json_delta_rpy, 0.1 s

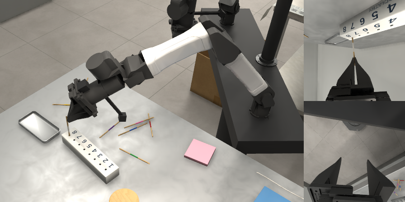R 270 27 106, 4 0 -100, -5 100 0, 75. L 680 431 108, 86 17 -48, -21 98 -2, 3. Camera 499 1192 885, -5 -73 -68, -100 4 4

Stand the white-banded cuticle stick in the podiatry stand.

{"left": {"position": {"x": 0.7, "y": -0.1, "z": -0.9}, "rotation": {"roll": 0.4, "pitch": -0.4, "yaw": 0.0}, "grip": 0.00}}
